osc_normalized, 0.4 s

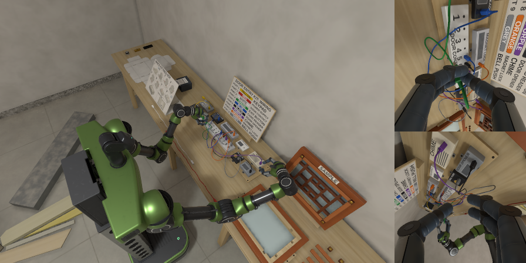R 742 -227 217, -2 70 -72, -78 -46 -42, 22, tips 0 -20 145, 12 19 147, -12 19 147. L 656 271 188, 49 -23 -84, 84 -15 53, 0, tips 0 8 143, 12 3 142, -12 -13 147. Base. Camera 69 -554 1360, 33 52 -79, 85 -53 0

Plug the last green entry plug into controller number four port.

[0.000, 0.000, 0.000, 0.000, 0.000, 0.000, 0.65, 0.000, 0.000, 0.000, 0.000, 0.000, 0.000, 0.000, 0.000, 0.000, 0.361, -0.112, -0.119, -0.331, 0.201, -0.184, 1.00, 0.000, 0.000, 0.000, 0.000, 0.000, 0.000, 0.000, 0.000, 0.000, 0.000, 0.000, 0.000]
